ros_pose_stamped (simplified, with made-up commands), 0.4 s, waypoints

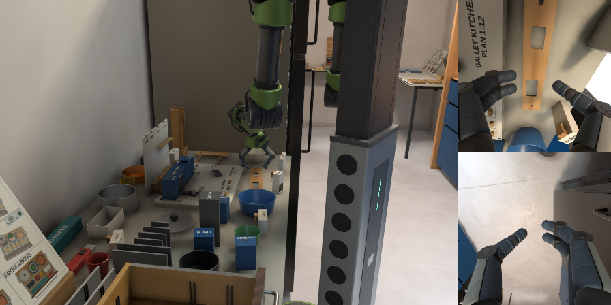R 172 -619 150, 0 0 -100, 88 48 0, 23, tips 0 -21 146, 12 20 147, -12 20 147. L 340 -82 57, 0 0 -100, -81 -59 0, 53, tips 0 36 133, 12 -34 134, -12 -34 134. Base. Camera -543 1169 640, 60 -73 -32, -77 -63 0
right_pose: {position: {x: 0.1717, y: -0.6186, z: 0.1499}, orientation: {x: -0.509, y: -0.861, z: 0.001, w: 0.001}}
right_gripper: {position: 0.0234}
right_thumb: {thumb_x: 0.0000, thumb_y: -0.0206, thumb_z: 0.1456}
right_index: {index_x: 0.0115, index_y: 0.0200, index_z: 0.1467}
right_middle: {middle_x: -0.0115, middle_y: 0.0198, middle_z: 0.1467}
left_pose: {position: {x: 0.3397, y: -0.0816, z: 0.0570}, orientation: {x: -0.891, y: 0.453, z: 0.002, w: 0.001}}
left_gripper: {position: 0.0530}
left_thumb: {thumb_x: 0.0000, thumb_y: 0.0358, thumb_z: 0.1330}
left_index: {index_x: 0.0115, index_y: -0.0343, index_z: 0.1340}
left_middle: {middle_x: -0.0115, middle_y: -0.0343, middle_z: 0.1340}
base: {forward: 0.0000, left: 0.0000, turn_left: 0.000}

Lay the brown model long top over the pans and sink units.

right_pose: {position: {x: 0.1722, y: -0.6186, z: 0.1498}, orientation: {x: -0.509, y: -0.861, z: 0.000, w: 0.001}}
right_gripper: {position: 0.0238}
right_thumb: {thumb_x: 0.0000, thumb_y: -0.0209, thumb_z: 0.1456}
right_index: {index_x: 0.0115, index_y: 0.0203, index_z: 0.1468}
right_middle: {middle_x: -0.0115, middle_y: 0.0200, middle_z: 0.1469}
left_pose: {position: {x: 0.3404, y: -0.0823, z: 0.0003}, orientation: {x: -0.894, y: 0.449, z: 0.000, w: 0.000}}
left_gripper: {position: 0.0532}
left_thumb: {thumb_x: 0.0000, thumb_y: 0.0359, thumb_z: 0.1330}
left_index: {index_x: 0.0115, index_y: -0.0344, index_z: 0.1341}
left_middle: {middle_x: -0.0115, middle_y: -0.0337, middle_z: 0.1340}
base: {forward: 0.0000, left: 0.0001, turn_left: 0.000}
